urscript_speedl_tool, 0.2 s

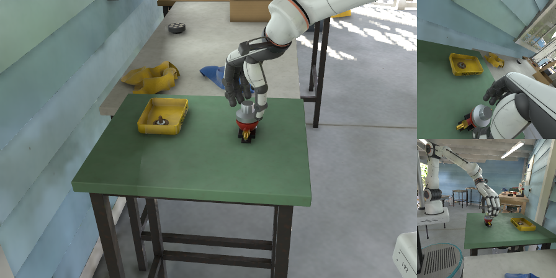R 74 516 952, 2 100 -1, -53 2 85, 72, tips 22 20 177, 30 112 178, 5 113 178, -18 114 172, -39 116 156. Camera 1458, -2 54 84, 100 4 0

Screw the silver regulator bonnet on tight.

speedl(in_tool([-0.006, -0.001, -0.002, -0.02, -0.02, -0.77]), a=5)
rq_move(121)
set_thumb([0.000, 0.000, 0.000])
set_index([0.000, 0.000, 0.000])
set_middle([0.000, 0.000, 0.000])
set_ring([0.000, 0.000, 0.000])
set_little([0.000, 0.000, 0.000])
